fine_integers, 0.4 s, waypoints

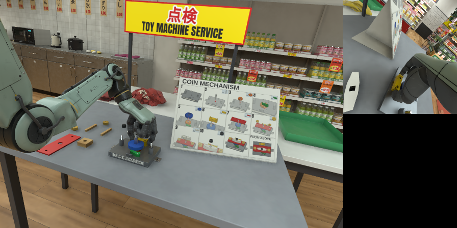R 509 -222 43, 0 0 -100, -24 -97 0, 33, tips 18 20 148, 19 90 150, 8 54 76, -14 52 67. Base. Camera -176 -342 419, 94 2 -35, 6 -99 10
50918,-22195,4269,31158,-3830,-21,3268,1792,1995,14812,1926,8973,14991,826,5375,7564,-1424,5171,6729,0,0,0

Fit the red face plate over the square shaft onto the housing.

51002,-22205,8429,31157,-3830,-26,4124,1927,1433,14834,1926,9794,14991,826,5250,8865,-1369,4861,7837,-9,0,0
